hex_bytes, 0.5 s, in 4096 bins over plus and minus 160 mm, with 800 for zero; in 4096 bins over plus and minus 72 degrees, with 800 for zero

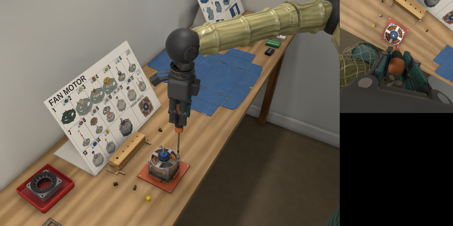R 32 664 717, -1 100 0, 30 0 95, 27. Camera 921, 0 68 74, 100 0 0

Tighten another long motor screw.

7FB7FC88C7F77F78A6FF5
